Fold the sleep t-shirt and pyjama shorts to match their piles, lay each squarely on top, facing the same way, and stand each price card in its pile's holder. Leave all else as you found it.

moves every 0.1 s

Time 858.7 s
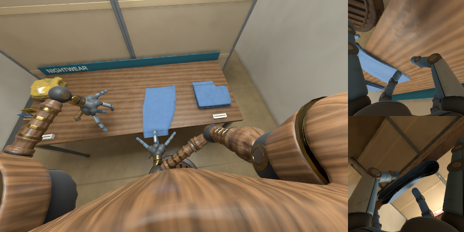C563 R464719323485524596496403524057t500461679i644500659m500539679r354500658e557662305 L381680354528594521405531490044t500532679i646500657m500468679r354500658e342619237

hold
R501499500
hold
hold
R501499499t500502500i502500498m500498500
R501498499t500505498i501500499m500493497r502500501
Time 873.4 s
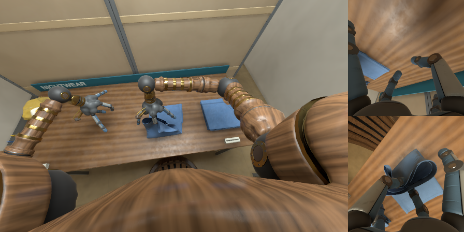C563 R469675334504597477484523596001t500488678i616500677m500509676r374500673e570618353 L381680353528594521405531490044t500532679i646500657m500468679r354500658e342619236

R495505530496500500500
R495506532496500500500
R495508533497500500500
R495510535498500500500
R495513535498500499500e485493505
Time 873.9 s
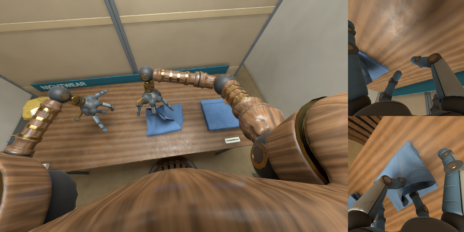C563 R465680352505595470484531594001t500488678i616500677m500509676r374500673e566615355 L381680353528594521405531490044t500532679i646500657m500468679r354500658e342619236

R495515534498500500500e483493505
R496516532498500500500
R496515530498500500500
R497514527499500500500
R497513524499500500500
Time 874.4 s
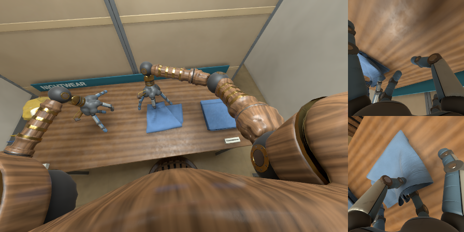C563 R463689369506593464484536592001t500488678i616500677m500509676r374500673e556613356 L381680353528594521405531490044t500532679i646500657m500468679r354500658e342619235

R498512521
R498510517500500500500
R498508514
R499507512e487495502
R499506509500500500500
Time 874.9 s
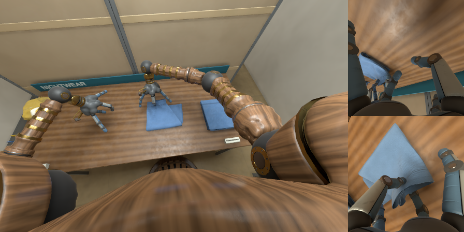C563 R461695378506593463484537591001t500488678i616500677m500509676r374500673e549612356 L381680353528594521405531490044t500532679i646500657m500468679r354500658e342619235

R500505507
R501503504
hold
hold
hold
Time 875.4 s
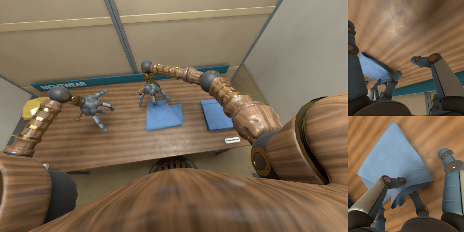C563 R461696380507593463484538591001t500488678i616500677m500509676r374500673e547611356 L381680353528594521405531490044t500532679i646500657m500468679r354500658e342619235

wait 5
R501500500
R500501502
R500502504499500500500
R500503505498500500500
R500505506498500500500
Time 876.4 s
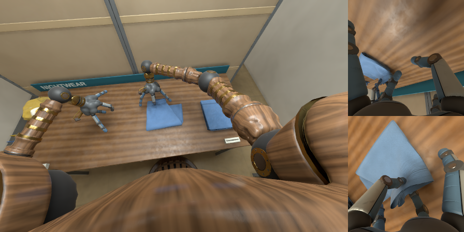C563 R461697382507592461485539591001t500488678i616500677m500509676r374500673e544611356 L381680353528594521405531490044t500532679i646500657m500468679r354500658e342619235

R500506507498500500500
R500507508498500500500
R500508508498500499500
R500509507498500499500
R500510507498500500500
